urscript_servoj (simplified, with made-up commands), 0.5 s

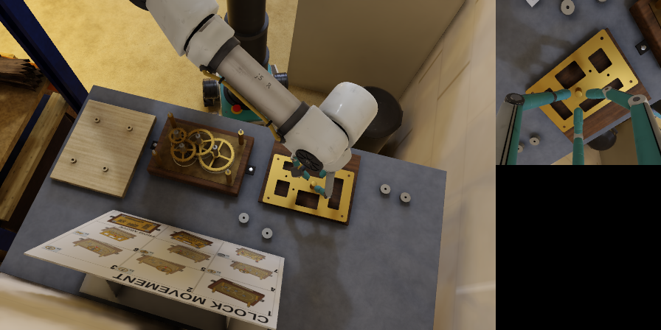R joints 81 -1 -108 46 -84 70 44, 610 102 62, 0 0 -100, -100 -4 0, 27, tips 0 -20 200, 17 10 200, -17 10 199. Torso joints 527. Base. Camera 893 -77 872, -38 3 -93, 9 100 0
servoj([1.4156, -0.0114, -1.8933, 0.7968, -1.4605, 1.2268, 0.7727])
rq_move(215)
set_thumb([0.000, -0.020, 0.200])
set_index([0.017, 0.010, 0.200])
set_middle([-0.017, 0.010, 0.199])
set_torso([0.527])
set_base([0.000, 0.000, 0.0000])

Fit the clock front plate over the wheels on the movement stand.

servoj([1.3827, -0.0325, -1.9041, 0.7529, -1.4721, 1.2074, 0.7585])
rq_move(216)
set_base([0.000, 0.000, -0.0001])
